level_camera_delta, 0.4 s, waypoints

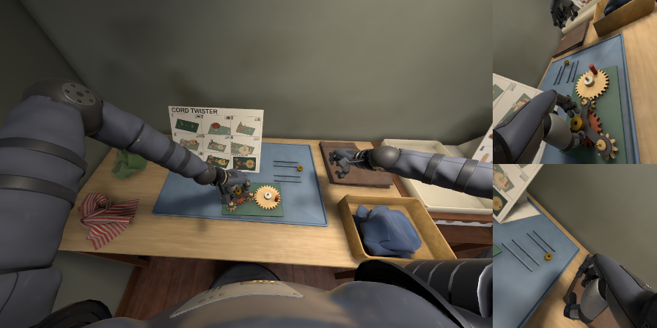R 357 547 389, 0 100 0, -11 0 99, 18, tips 17 24 106, 17 70 108, 6 43 74, -10 40 66, -21 39 60. L -33 615 326, 0 100 -1, -85 0 -53, 34, tips 15 -22 125, 24 -72 125, 6 -72 126, -10 -40 66, -21 -39 59. Camera 691, 0 79 61, 100 0 0

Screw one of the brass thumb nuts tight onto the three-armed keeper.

R500500500500500500501t500500500i500500499m500500500r500500499l500500500 L502499501501466500499t500500500i500500500m500500500l500500500
